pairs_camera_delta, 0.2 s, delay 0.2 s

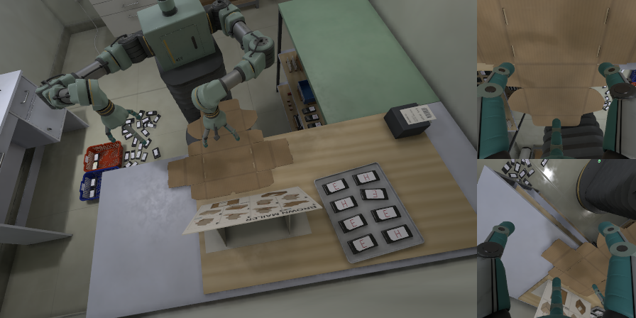R -438 -109 916, 13 42 90, 92 -39 5, 142, tips 0 -79 147, 68 40 147, -68 40 147. L -78 -109 966, 13 42 90, -77 62 -18, 142, tips 0 79 147, 69 -40 147, -69 -40 147. Base. Camera 1785, -13 -42 -90

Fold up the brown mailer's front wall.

R: position x=+26 y=+31 z=-8 rotation rx=-13.5 ry=-2.8 rz=-18.2 grip=-33 thumb thumb_x=+0 thumb_y=+15 thumb_z=+0 index index_x=-16 index_y=-10 index_z=+0 middle middle_x=+16 middle_y=-10 middle_z=+0 | L: position x=+5 y=+17 z=+39 grip=-21 thumb thumb_x=+0 thumb_y=-6 thumb_z=+0 index index_x=-9 index_y=+6 index_z=+0 middle middle_x=+9 middle_y=+6 middle_z=+0 | base forward=+0 left=+0 turn_left=+0.0
